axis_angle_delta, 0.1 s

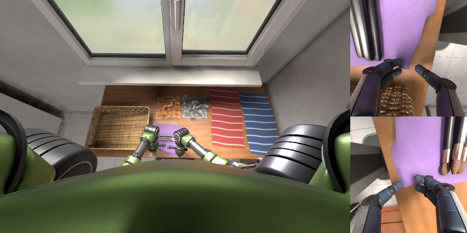R 199 -33 30, 0 0 -100, 100 -7 0, 26, tips 0 -22 146, 12 21 147, -12 21 147. L 220 146 32, -1 0 -100, -100 7 1, 26, tips 0 22 145, 12 -21 147, -12 -21 147. Base. Head 0 69. Camera 87 0 1027, 36 0 -93, 0 -100 0

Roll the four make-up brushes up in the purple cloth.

right position: -0.2 -0.1 -0.8; gripper: 2.6; thumb: 0.0 0.0 0.0; index: 0.0 0.0 0.0; middle: 0.0 0.0 0.0
left position: 0.2 0.0 -0.8; gripper: 2.6; thumb: 0.0 0.0 0.0; index: 0.0 0.0 0.0; middle: 0.0 0.0 0.0
base: 0.0 0.0 0.0
